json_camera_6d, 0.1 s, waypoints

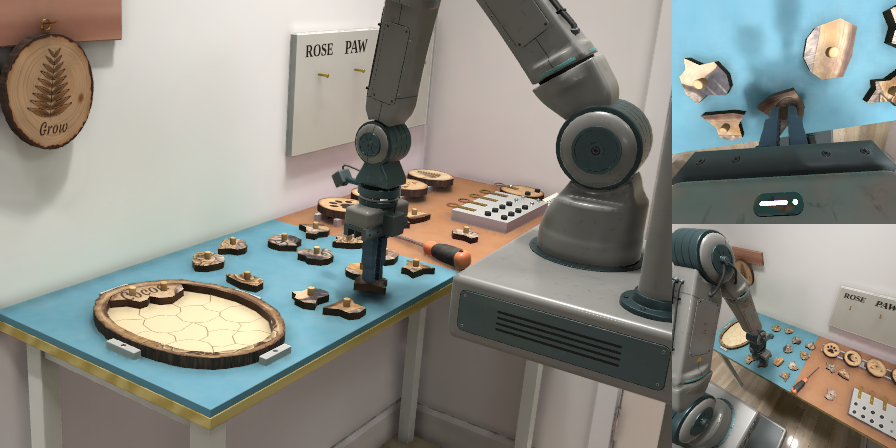R 61 81 1452, -6 95 31, 65 -19 73, 9. Base. Camera 1331, 6 -95 -30
{"arm": {"position": [0.061, 0.081, 1.452], "rotation": [-0.753, -0.247, 0.610, 0.655, -0.192, 0.731], "gripper": 0.009}, "base": [0.000, 0.000, 0.000]}

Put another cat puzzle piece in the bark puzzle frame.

{"arm": {"position": [0.057, 0.063, 1.444], "rotation": [-0.752, -0.247, 0.611, 0.656, -0.193, 0.730], "gripper": 0.000}, "base": [0.000, 0.000, 0.001]}
